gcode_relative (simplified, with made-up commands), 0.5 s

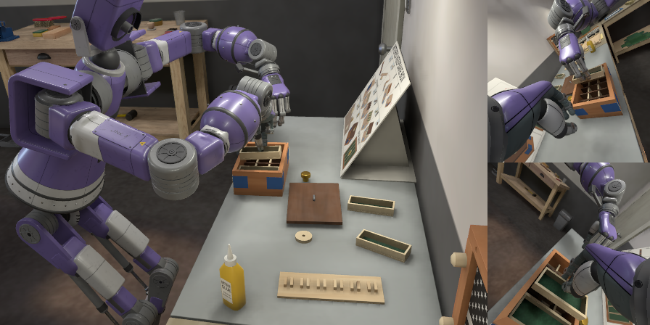R 460 86 964, 6 6 -100, -9 99 6, 0, tips 15 39 124, 24 53 125, 6 53 125, -10 43 56. L 477 238 973, 8 -15 -99, -49 85 -17, 14, tips 15 -32 125, 24 -61 125, 7 -61 125, -10 -40 66. Base. Camera 688 -1031 1507, -22 86 -46, 98 21 -6

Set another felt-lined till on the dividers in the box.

T1 G91 G1 X0.6 Y0.3 Z-5.2 A-0.3 B0.4 C0.0 S0.0
